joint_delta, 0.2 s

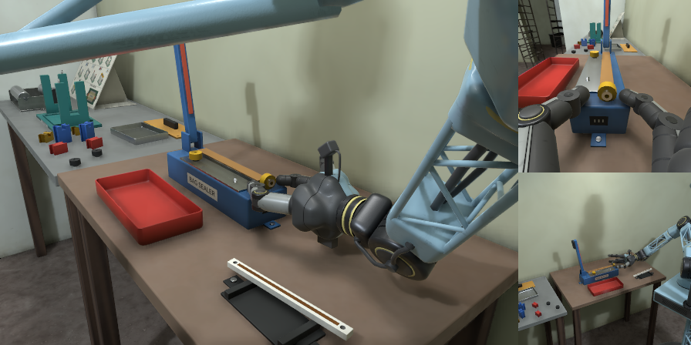R joints 58 75 43 99 46 57 -53, 725 -22 75, 29 95 -9, 96 -29 -3, 41, tips 0 -33 176, 30 124 158, 0 31 178, -30 125 157. Torso joints 532. Camera 171 -388 355, 76 54 -36, 58 -81 1

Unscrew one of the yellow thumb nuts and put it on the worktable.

R499486499508500490504501t500499500i500501499m500500500r500499501
